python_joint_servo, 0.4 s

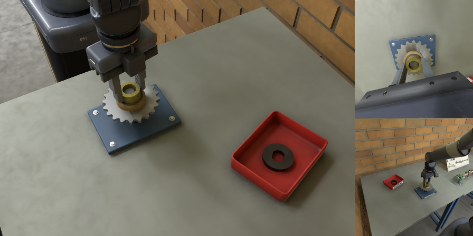R joints 7 31 94 0 56 168, 474 -51 974, -1 1 -100, -9 100 1, 39. Torso joints 529. Camera 946 -237 1522, -52 32 -79, 54 84 -2
arm.servo_j([0.126, 0.534, 1.641, 0.005, 0.977, 2.926])
arm.gripper.move(0.039)
torso.move(0.529)

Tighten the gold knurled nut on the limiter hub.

arm.servo_j([0.124, 0.533, 1.644, 0.002, 0.970, 2.936])
arm.gripper.move(0.053)
